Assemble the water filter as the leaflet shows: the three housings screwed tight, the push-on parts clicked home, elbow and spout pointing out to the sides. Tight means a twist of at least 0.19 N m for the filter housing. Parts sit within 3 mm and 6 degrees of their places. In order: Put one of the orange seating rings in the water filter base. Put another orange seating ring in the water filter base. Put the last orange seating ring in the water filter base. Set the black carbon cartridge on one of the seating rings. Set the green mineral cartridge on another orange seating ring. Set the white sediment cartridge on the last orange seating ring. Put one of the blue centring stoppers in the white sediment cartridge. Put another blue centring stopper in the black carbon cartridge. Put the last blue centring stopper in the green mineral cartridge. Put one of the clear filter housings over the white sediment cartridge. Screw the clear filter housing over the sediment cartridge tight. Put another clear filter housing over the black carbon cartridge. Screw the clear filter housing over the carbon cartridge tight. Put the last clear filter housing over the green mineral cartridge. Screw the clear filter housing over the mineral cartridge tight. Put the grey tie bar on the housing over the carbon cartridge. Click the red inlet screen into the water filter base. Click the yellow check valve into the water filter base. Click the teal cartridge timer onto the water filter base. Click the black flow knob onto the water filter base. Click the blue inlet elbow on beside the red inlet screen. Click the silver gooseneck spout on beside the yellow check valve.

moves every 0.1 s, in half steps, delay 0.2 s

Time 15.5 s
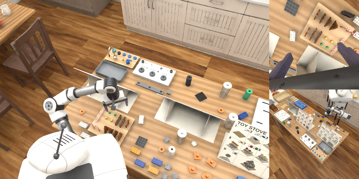C556 R452790413500600500404501471110e368763405

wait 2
R500502500e498496501
Re495492503
Re495486503
Re493484504
Re493480504
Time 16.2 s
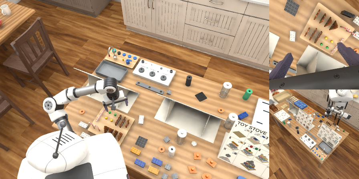C556 R452791413501600500404501471110e368762405

Re493480504
Re493480504
Re493480504
Re494480505
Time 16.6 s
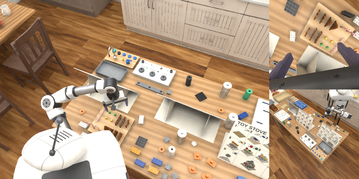C556 R452791413500600500404501471110e366758406

R500500500e495484503
Re497488503
R500498500
hold
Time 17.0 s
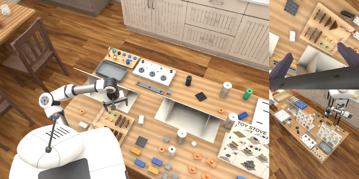C556 R452791413500600500404500471110e365754407

hold
hold
hold
R521502487498500499460
R541508475496500499460
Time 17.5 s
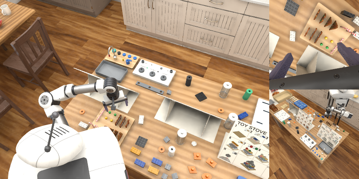C556 R452791413501600500404501471110e365753407

R567520460492500498460
R582532450490500497500
R592542444490500497500
R593548443490500497462
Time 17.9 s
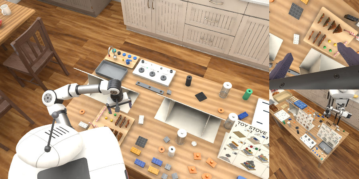C556 R460792408501600498404500471110e371752410

R590554444489500497500
R590558444489500495500
R590560446489500495500
R587562447489500495500
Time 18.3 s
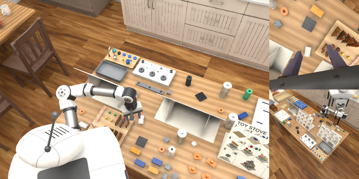C556 R481804395503599489404499471058e394755419

R585566448489500497500
R582570450489500497500
R582574452491500495500
R577576452491500495500
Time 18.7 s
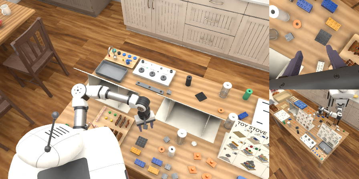C556 R497815386505598482404499471058e408760422

R570582456489500495500
R561584464489498495500
R540576479
R517560491497500497500
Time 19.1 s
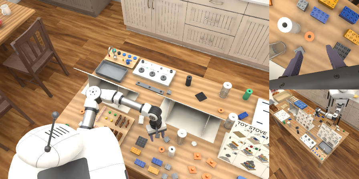C556 R514833375507596474404499471058e427773422

R505536497
hold
hold
hold
